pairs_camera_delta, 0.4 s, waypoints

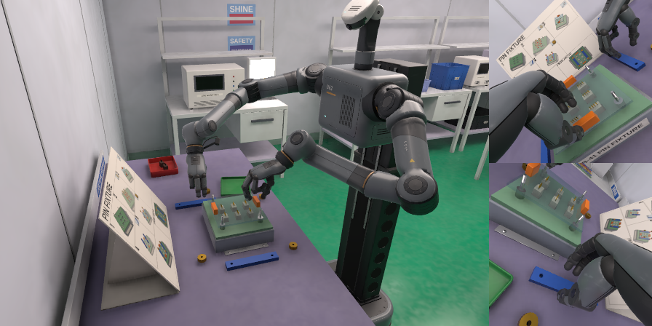R -160 101 1224, 1 90 44, 11 44 -89, 33, tips 16 22 124, 26 72 125, 6 72 125, -13 40 66. L 40 103 1070, -17 91 37, 95 6 30, 33, tips 17 -23 123, 26 -71 124, 6 -72 124, -13 -40 65. Camera 1521, 0 -90 -43

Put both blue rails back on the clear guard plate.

R: position x=-18 y=+15 z=-8 rotation rx=-0.3 ry=-9.9 rz=-4.0 grip=+1 thumb thumb_x=+0 thumb_y=+0 thumb_z=+0 index index_x=+0 index_y=+0 index_z=+0 middle middle_x=+0 middle_y=+0 middle_z=+0 ring ring_x=+0 ring_y=+0 ring_z=-1 | L: position x=+0 y=+8 z=-63 rotation rx=+0.0 ry=+22.0 rz=+7.1 grip=+1 thumb thumb_x=+0 thumb_y=+0 thumb_z=+0 index index_x=+0 index_y=+0 index_z=+0 middle middle_x=+0 middle_y=+0 middle_z=+0 ring ring_x=+0 ring_y=+0 ring_z=+2
